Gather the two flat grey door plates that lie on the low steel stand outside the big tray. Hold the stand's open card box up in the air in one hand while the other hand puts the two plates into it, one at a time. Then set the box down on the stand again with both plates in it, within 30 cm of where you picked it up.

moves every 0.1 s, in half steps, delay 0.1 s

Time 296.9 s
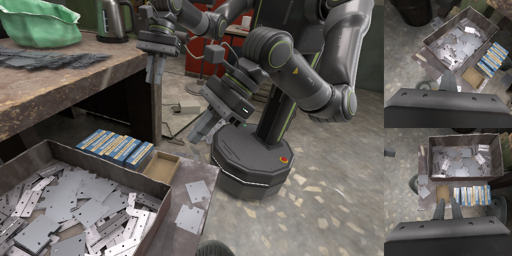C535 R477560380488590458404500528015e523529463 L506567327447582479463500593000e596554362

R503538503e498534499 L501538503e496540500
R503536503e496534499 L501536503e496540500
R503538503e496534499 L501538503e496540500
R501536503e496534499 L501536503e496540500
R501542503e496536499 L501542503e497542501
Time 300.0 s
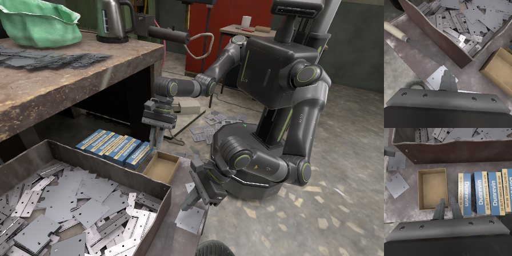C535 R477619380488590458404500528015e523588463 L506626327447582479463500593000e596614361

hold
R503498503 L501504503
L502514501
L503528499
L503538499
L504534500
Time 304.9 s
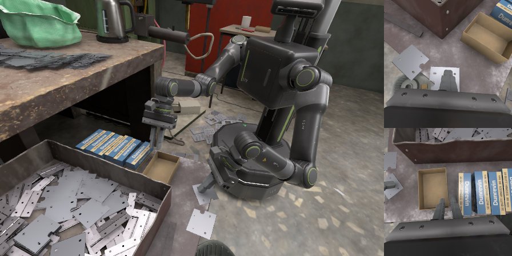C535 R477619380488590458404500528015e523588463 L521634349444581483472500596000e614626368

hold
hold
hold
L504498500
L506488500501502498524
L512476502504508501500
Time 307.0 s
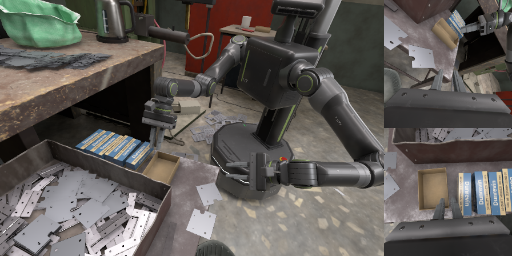C535 R477619380488590458404500528015e523588463 L540621362421543544504432573024e655602356

L495508496543478516500
L495512490544476514500
L500516483544472514500
L505520476543470512500
L509526471541470509500
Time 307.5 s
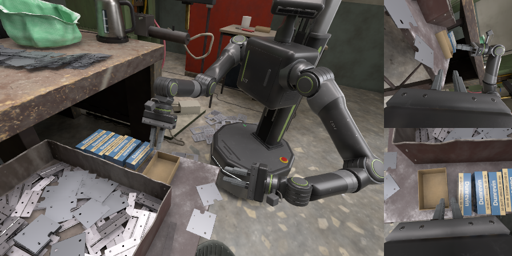C535 R477619380488590458404500528015e523588463 L539624359408514536501408538024e659613366

L510532467540468507500
L515534467537470505500
L516534470532474506500
L512526479523480502500
L509516488515486501500
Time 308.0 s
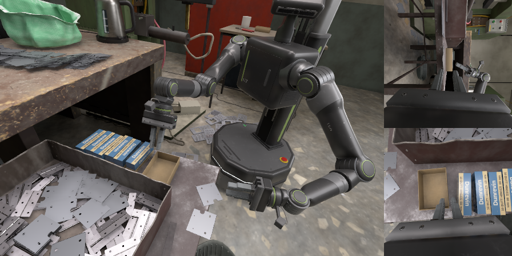C535 R477619380488590458404500528015e523588463 L542634350401500512500400504024e662620375

L504506495
hold
hold
hold
R502504501 L495498502
R503512499 L486498503
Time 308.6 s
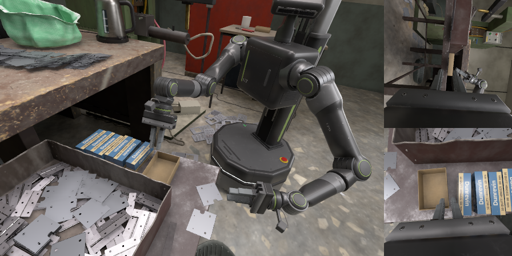C535 R477619380488590458404500528015e523588463 L543635349400500508500400500024e661621376

R503526497 L473498503
R503536499 L464496504
R502538501 L462498505
R502534501 L466498504
R502522501 L478498502
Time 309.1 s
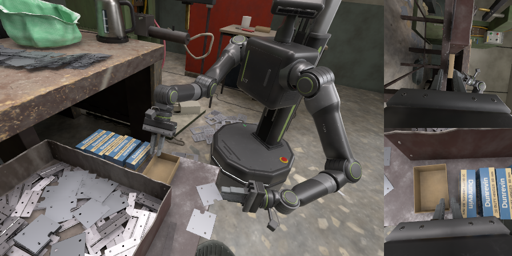C535 R477628380488590458404500528015e524590463 L534635349400499508501400500024e653626377

R501514503500498500485 L489498502500500500476
hold
hold
hold
hold
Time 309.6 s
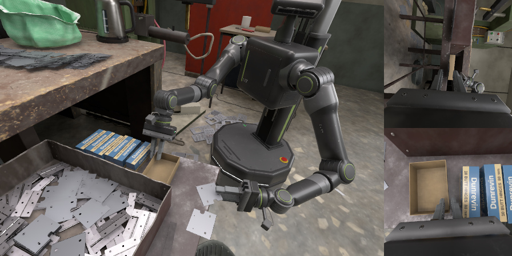C535 R477631379488590458404500527010e524591463 L532635350400499508501400500016e652627378

hold
hold
hold
R501496503 L501496503
R503488503 L501486503
R504474506 L500472506500504500500
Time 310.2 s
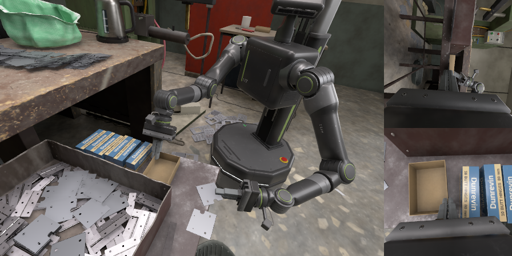C535 R477630380488590458404500527002e524591463 L532635350400500508500400500000e652627377

R508458507499496502500 L493450514498512499500
R512448509500490500500 L485430522497520501500
R518450509500480500500 L477416532496532499500
R524458511500468500500 L474412540495538496500
R527472512500458500500 L478414543492540488500
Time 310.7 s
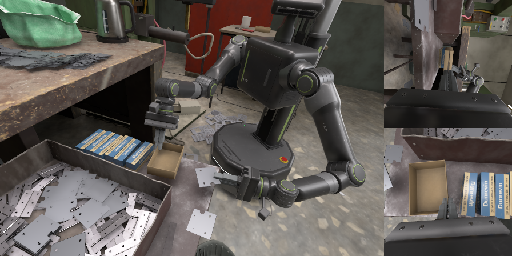C535 R481618381494590457401500512002e524590463 L527616356405502530499400502000e648618366

R531482514500450500500 L484418543489542483500
R533488515500446500500 L492424538487538478500
R533488515500446500500 L501432532485532471500
R533488515500446500500 L506444534485528467500
R532488516501448498500 L506456541488526463500
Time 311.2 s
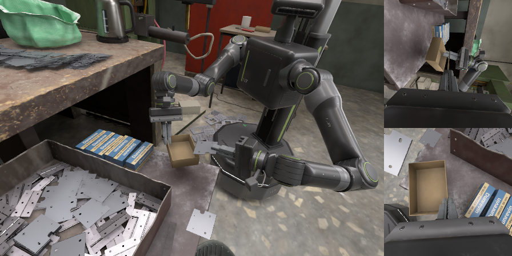C535 R490615384516590459407499463002e521588464 L526597367423528558478404518000e636603351

R532490518501448498500 L505472555494522459500
R530488518500446500500 L501484571496518458500
R532488516500446500500 L499492577496514458500
R532488516500448500500 L499494572495508457500
R530490518500452500500 L500494562492502459500
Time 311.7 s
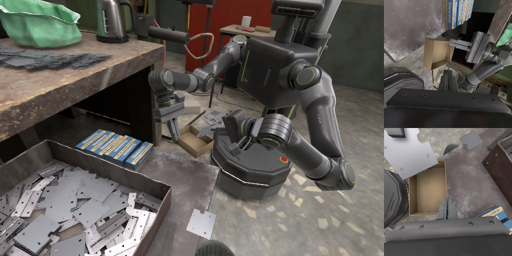C535 R498612388534590473437500422002e519581462 L526593384450557565447421529000e612605351

R524490515500458500500 L501492549490498464500
R517492511500470500500 L500492534490498475500
R512496509500482500500 L499494521493498485500
L493506512
L486516510
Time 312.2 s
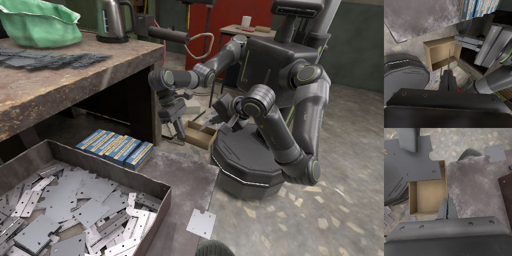C535 R502611390539590482458500409002e520576461 L525593392462571560431436533000e595607356

L491512507
hold
R502496505
hold
hold
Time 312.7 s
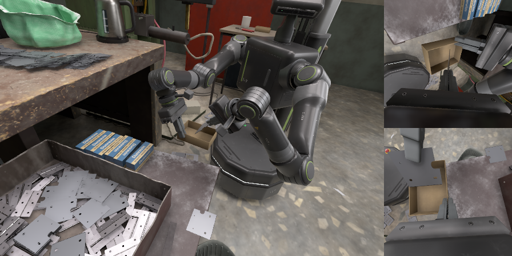C535 R502611390539590482458500409002e520576461 L524595393462571560431436533000e594609358

L495506502
L487514506
L479522509
L476528512
L476530512
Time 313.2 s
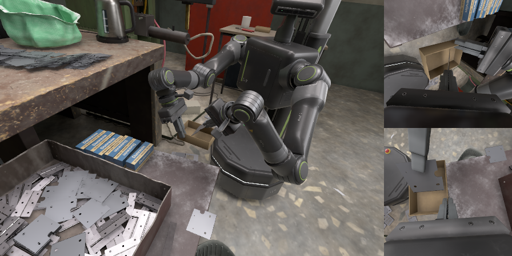C535 R502611390539590482458500409002e520576461 L520600394462571560431435533000e591613363

L479524509
L486514508
L493508506497502501513
hold
L502500501500500500500
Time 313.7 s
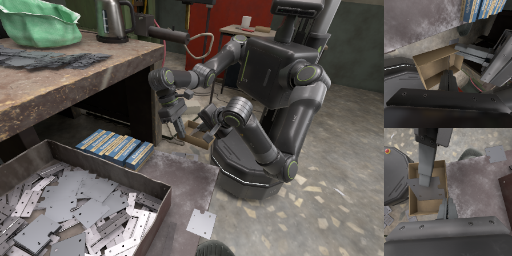C535 R502611390539590482458500409002e520577461 L517604396463571560432435534001e588616367

L502498501
hold
R501498503
hold
hold
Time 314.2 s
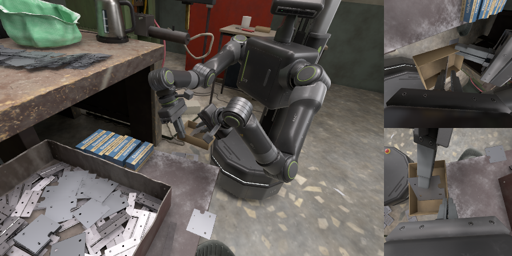C535 R502611390539590482458500409002e520576461 L517604396463571560431435533013e588616367

hold
L523470489
L547446477503502503511
L549454471508506507500
L538480467515510512500
L526508459521512518500
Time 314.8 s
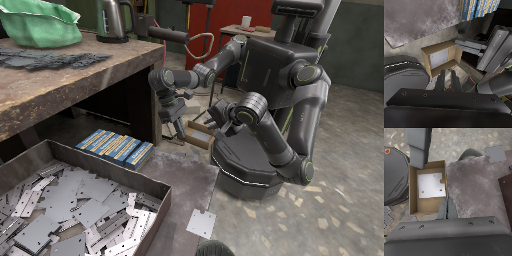C535 R502611390539590482458500409002e520576461 L525596391462567564435432533022e601608355

L519526449524510526500
L514534439523504530500
L515534433520498531500
L517534427516490532500
L518534423510484529500
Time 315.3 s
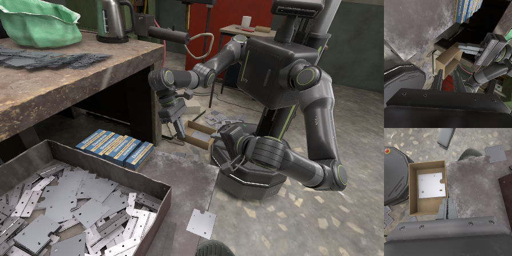C535 R502611390539590482458500409002e519576461 L529604374451541577456412519024e623608353

L519532420505480527500
L520532418501478526500
L525532417498476523500
L528530419495474519500
L530530419490472515500
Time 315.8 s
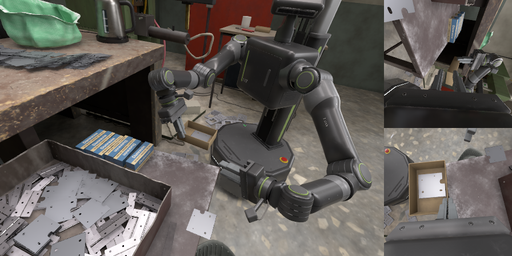C535 R502611390539590482458500409002e519576461 L535613351429524566476403509024e638605353

L532530420488472515500
L529532421491472514500
L520536424493470514500
L501542434498468516500
L484548445506468517500
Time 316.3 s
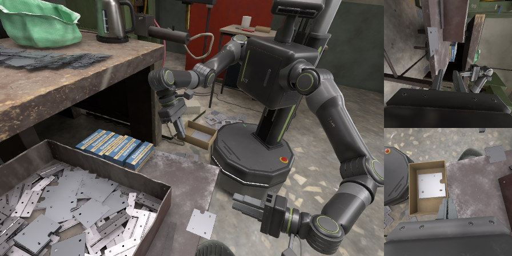C535 R502611390539590482458500409002e519576461 L541623328411517542487402512024e644606355

L468546460511472517500
L463544473513478518500
L471532485510484512500
L483520494506490507500
L492506499
